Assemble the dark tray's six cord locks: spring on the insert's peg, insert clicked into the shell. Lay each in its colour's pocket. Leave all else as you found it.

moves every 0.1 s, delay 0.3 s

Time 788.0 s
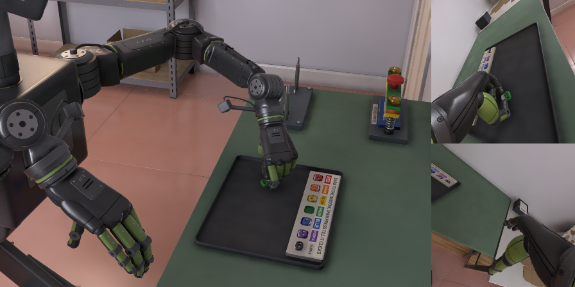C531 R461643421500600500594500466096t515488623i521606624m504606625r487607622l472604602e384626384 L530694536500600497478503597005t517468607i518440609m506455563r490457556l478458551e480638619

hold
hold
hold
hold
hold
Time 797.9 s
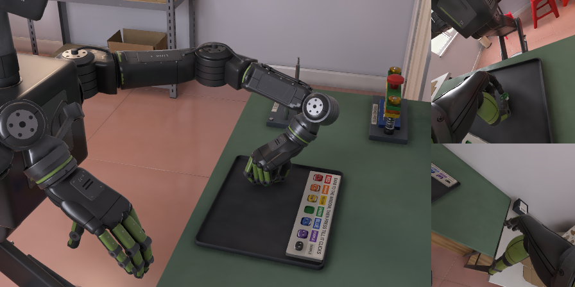C531 R461643421500600500594500466096t515488623i521606624m504606625r487607622l472604602e384626384 L528694536497600499597503523006t518468606i519439607m506455563r489457556l478458551e498640584

hold
hold
hold
hold
hold
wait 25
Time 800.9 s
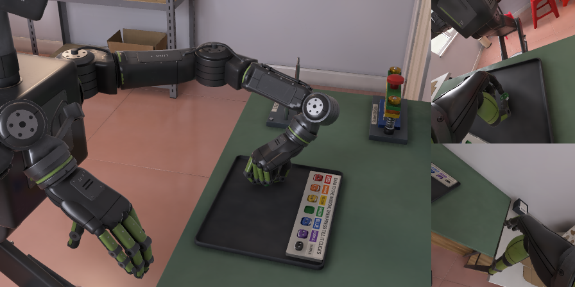C531 R461643421500600500594500466096t515488623i521606624m504606625r487607622l472604602e384626384 L528694536497600499597503523006t518468606i519439607m506455563r489457556l478458551e498640584

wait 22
Lt501498499
Lt501496498i501506497
Lt501494497i501508496
hold
Lt501492497i501509497
hold
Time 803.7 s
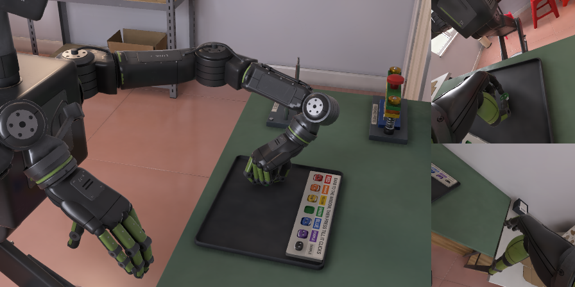C531 R461643420500600500594500466096t515488623i521606624m504606625r487607622l472604602e384626384 L528694536497600499597503523005t518468606i519440607m506455563r489457556l478458551e498640584

hold
hold
Lt501491495i502508495
Lt501490495i502509495
Lt501489494i502511494
L499500501
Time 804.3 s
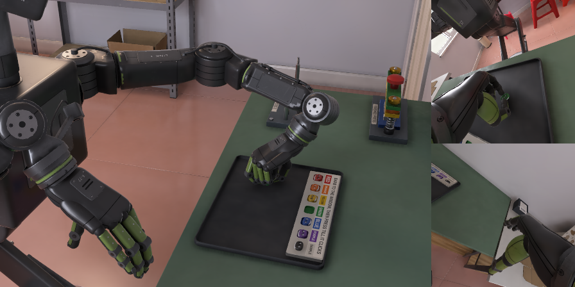C531 R461643420500600500594500466096t515488623i521606624m504606625r487607622l472604602e384626384 L528694536497600499597503523003t518467606i518442608m506455563r489457556l478458551e498640584

hold
hold
L499499501t501491496i502509496
L499496501t500492496i501508496
L499490501t500493497i501507497
L499486500499499500500t500494497i501506497
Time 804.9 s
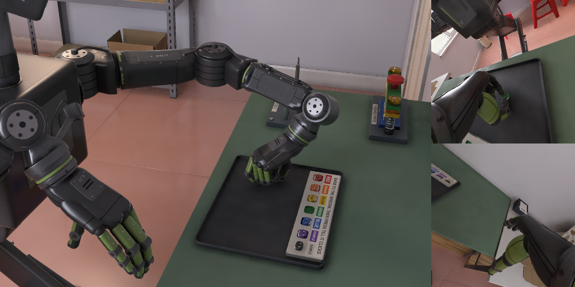C531 R461643420500600500594500466096t515488623i521606624m504606625r487607622l472604602e384626384 L528694536497600499597503523003t518467606i518442608m506455563r489457556l478458551e498640584

L500488498499494500500
L502493496500487500500t500495498i501505497
L503496494500477500500
L504495492500469500500e494499520
L504494492500467500500e493497522
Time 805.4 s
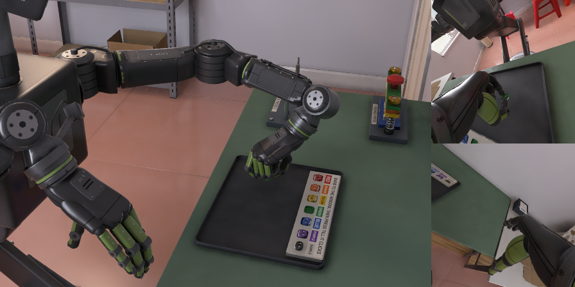C531 R461643421500600500594500466096t515488623i521606624m504606625r487607622l472604602e384626384 L528689535497600498596504529003t518467607i518442608m506455563r489457556l478458551e498639585

Re500500500 L504494491499466500500t501496498e492496523
L504495490499466500500i501504498m500500501r500500501
L504495490499466500500l501500501
L504496490499466499500
L504497491500465500500
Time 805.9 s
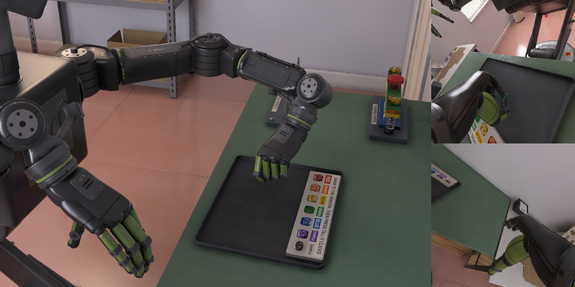C531 R461643421500600500594500466096t515488623i521606624m504606625r487607622l472604602e384626384 L531687530498600497564504576003t518467607i518442608m506455563r489457556l478458551e494638596

L504497491500465500500e490491517
L504498491499466500500e490489516
L504500490499466500500
L504500490499466500500
L504502490500466500500
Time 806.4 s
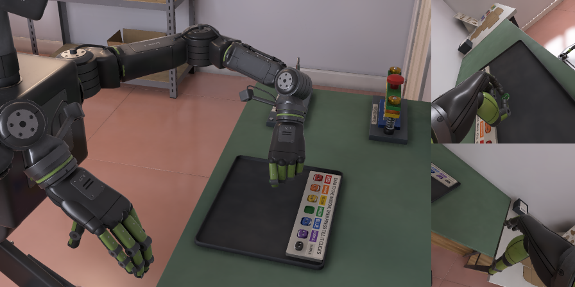C531 R461643421500600500594500466096t515488623i521606624m504606625r487607622l472604602e384626384 L533686525499600497506503600003t518467607i519442608m506455564r490457557l478458552e489635607

L504501490500466500500
L503502490500466500500e503483491
L503503491500467500500
L504503490500466500500
L505504490499466500500
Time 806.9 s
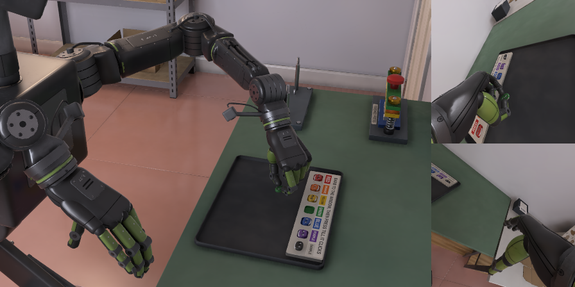C531 R461643421500600500594500466096t515488623i521606624m504606625r487607622l472604602e384626384 L536687520501600497446503584003t518467607i519442608m506455564r490457557l478458552e488628607

L505503492499472499500
L503501494500480499500
L501500497500489500500
L500500500
hold
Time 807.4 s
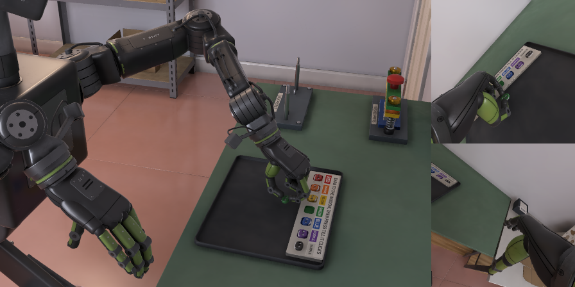C531 R461643420500600500594500466096t515488623i521606624m504606625r487607622l472604602e384626384 L539689515502600498409503542003t518467607i519442608m506455564r490457557l478458552e493626597

hold
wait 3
L502499500e501497496
L507499499
L512499497
L515500496500499500500
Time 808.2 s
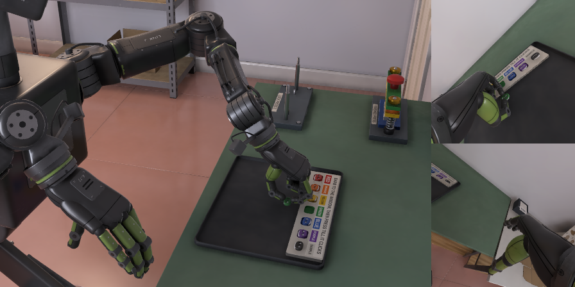C531 R461643421500600500594500466096t515488623i521606624m504606625r487607622l472604602e384626384 L539690514502600498407503536003t518467607i519442608m506455564r490457557l478458552e493625596

L517500496
L517499496
L513499497500499499500
L508500498
L504501500
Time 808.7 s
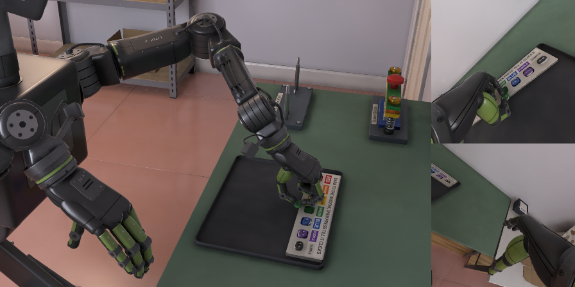C531 R461643420500600500594500466096t515488623i521606624m504606625r487607622l472604602e384626384 L547690512502600498407502536003t518467607i519442608m506455564r490457557l478458552e495626591

L501502500
L500503500
L500503501
L499502501
L499501501
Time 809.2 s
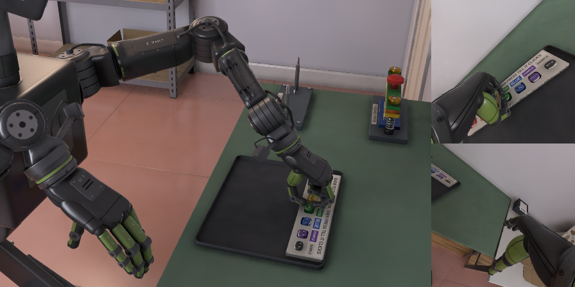C531 R461643421500600500594500466096t515488623i521606624m504606625r487607622l472604602e384626384 L550691511502600498406503535003t518467607i519442608m506455564r490457557l478458552e496627589

hold
hold
hold
Lt500498499i500502499
Lt500499500i500501500
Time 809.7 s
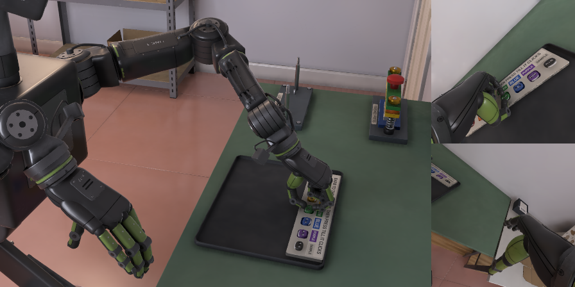C531 R461643420500600500594500466096t515488623i521606624m504606625r487607622l472604602e384626384 L550693511502600498406503535003t518467607i519442608m506455564r490457557l478458552e496628589

Lt500502500i500498500
Lt500503500i500497499
Lt500503500
Lt500501500i500497500m500501504r500500502l500501501
Lt500499499m500500506r501503504l501502505
Lm500500506
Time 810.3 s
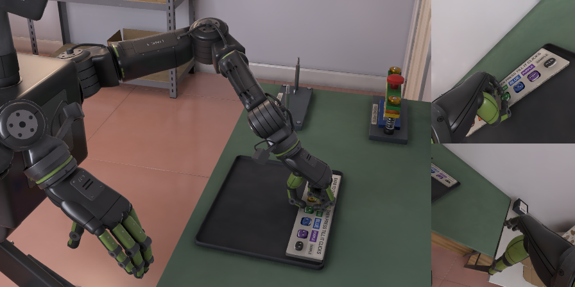C531 R461643420500600500594500466096t515488623i521606624m504606625r487607622l472604602e384626384 L550692511502600498406503535008t518470607i518439607m506455564r490457557l478458552e496628589

Lt499499499i499500500m500500506r500501502l500500503
Lr500500502l500500503
Lm500501503r500500502l500500502
Lr500500502
L499497501m500500501r500500502l500500501
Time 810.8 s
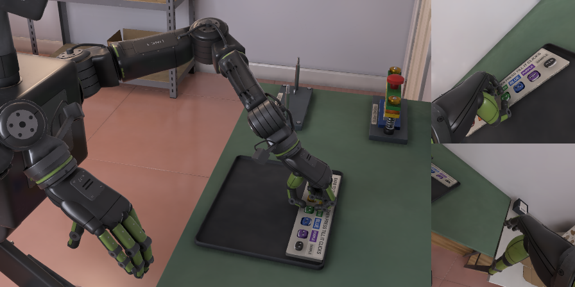C531 R461643420500600500594500466096t515488623i521606624m504606625r487607622l472604602e384626384 L550692511502600498406503535007t518469606i518438608m506456572r490459561l478460557e496628589

L499495501r500500502l500501501
L499492500r500500502
L499490505t500508501i499492500r500500502e497493505
L497489514500499500500e495493511
L495487528500497500500e490493523
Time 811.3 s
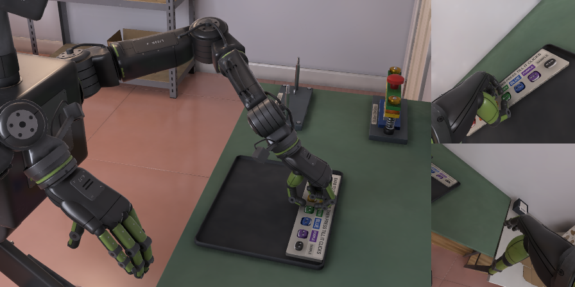C531 R461643420500600500594500466096t515488623i521606624m504606625r487607622l472604602e384626384 L550690511502600498406503535007t517469606i518437608m507456574r490459565l478461559e496627590

L492483540500495500500t500502500
L491481548500494501500
L491482550500494501500
L491484550500495500500
L490487549500495500500
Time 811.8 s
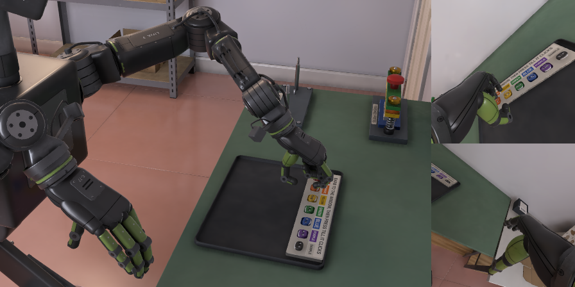C531 R461643421500600500594500466096t515488623i521606624m504606625r487607622l472604602e384626384 L547683527503600498404503529019t517477607i517430608m507456574r490459566l478461559e489624603

L491490542500495501500
L494493532500496501500e481503521
L497496519e488500512
L498498508500499500500
hold
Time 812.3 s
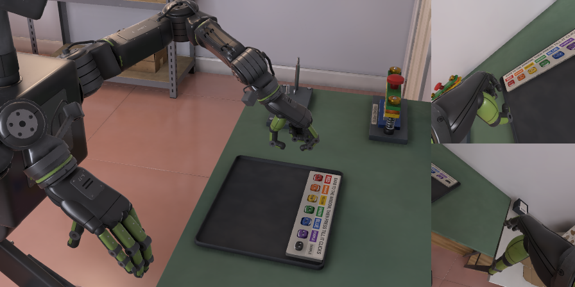C531 R461643421500600500594500466096t515488623i521606624m504606625r487607622l472604602e384626384 L543677551502600498402503520019t517477607i517430608m507456574r490459566l478461559e476626621

hold
hold
hold
hold
hold
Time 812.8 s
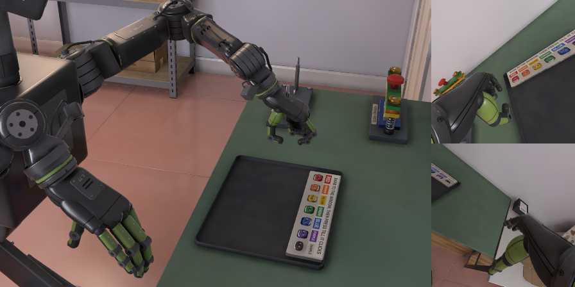C531 R461643421500600500594500466096t515488623i521606624m504606625r487607622l472604602e384626384 L543677553502600498402503519019t517477607i517430608m507456574r490459566l478461559e475626622

hold
hold
hold
hold
hold
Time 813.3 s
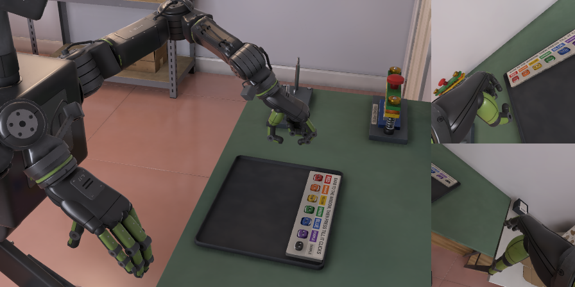C531 R461643421500600500594500466096t515488623i521606624m504606625r487607622l472604602e384626384 L543677553502600498402503519019t517477607i517430608m507456574r490459566l478461559e475626622

done
